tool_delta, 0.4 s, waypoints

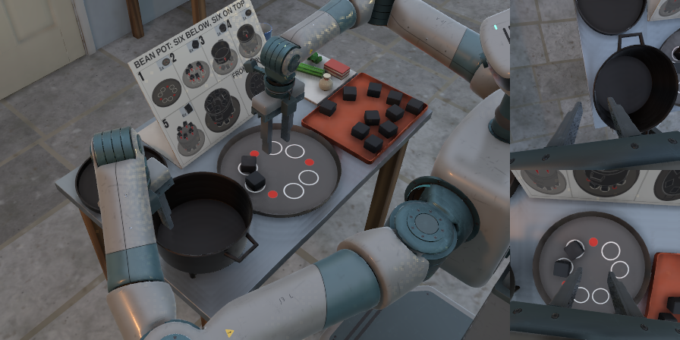R 54 955 965, -1 100 0, 74 1 68, 54. L -197 875 629, 8 99 10, 66 -13 74, 54. Base. Camera 1040, 0 74 67, 100 0 0

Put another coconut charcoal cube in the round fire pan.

R531678505500499490500 L500500500 B500500500
